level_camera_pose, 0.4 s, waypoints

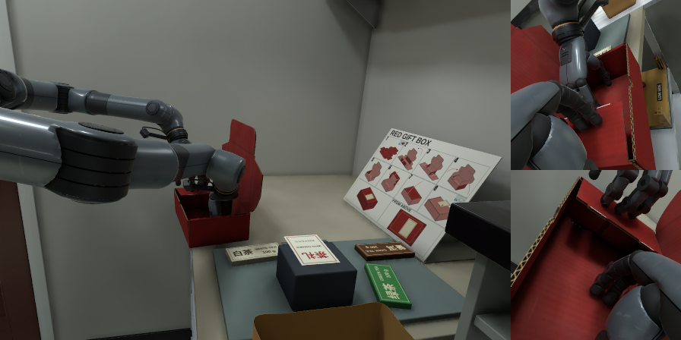R -84 396 814, 0 100 1, -14 -1 99, 64, tips 17 6 123, 27 86 125, 6 86 124, -16 87 121. L -192 323 942, 6 100 -7, -72 9 69, 72, tips 17 -2 124, 27 -87 125, 6 -93 125, -17 -95 121. Base. Camera 1275, 1 27 96, 100 -5 0
R479599454500600501486499599064t500500500i500500500m500500500r500500500 L452581485506600493428509569072t500500500i500500500m500500500r500500500 B500500500

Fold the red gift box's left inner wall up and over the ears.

R479602453499600501486499599062t500502501i500499501m500500501r500501500 L457585486501600496447504585058t500494500i500506500m500509500r500506500
